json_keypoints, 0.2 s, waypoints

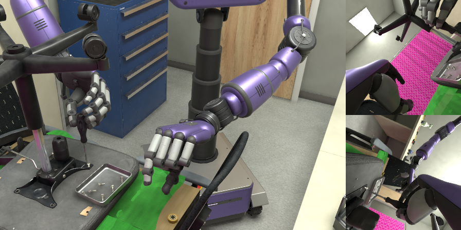R 533 -663 922, 92 -32 -23, 34 94 6, 26, tips 25 55 218, 36 106 219, 7 108 219, -21 102 213, -48 106 191. L 811 -475 846, 55 -51 -66, -27 64 -72, 45, tips 27 -33 218, 27 -132 220, 11 -76 130, -17 -70 116, -37 -68 104. Camera 1647 -705 1605, -81 26 -52, 29 96 2
{"right": {"points": [423.1, -624.1, 949.9, 525.4, -684.1, 920.6, 541.1, -641.1, 923.2], "thumb": [25.5, 54.9, 217.9], "index": [36.0, 106.3, 219.1], "middle": [6.8, 107.7, 218.7], "ring": [-21.4, 102.2, 212.8], "little": [-47.8, 105.6, 191.4]}, "left": {"points": [745.0, -413.5, 924.9, 802.7, -454.1, 822.6, 820.1, -495.4, 869.2], "thumb": [26.6, -32.8, 217.9], "index": [26.7, -131.5, 219.7], "middle": [10.6, -75.9, 129.7], "ring": [-17.4, -70.5, 115.7], "little": [-37.0, -67.8, 104.3]}}

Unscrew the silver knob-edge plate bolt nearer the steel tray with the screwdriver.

{"right": {"points": [431.6, -598.8, 950.1, 524.6, -670.7, 921.3, 540.5, -644.3, 923.3], "thumb": [28.6, 83.0, 209.8], "index": [35.3, 87.4, 212.4], "middle": [7.4, 98.9, 215.3], "ring": [-21.4, 102.3, 212.8]}, "left": {"points": [745.1, -413.3, 925.0, 802.8, -453.8, 822.6, 820.1, -495.2, 869.2], "thumb": [26.6, -32.7, 217.8], "index": [26.5, -131.1, 219.6], "middle": [10.6, -75.9, 129.3], "ring": [-17.6, -71.2, 115.3], "little": [-36.7, -68.3, 103.9]}}
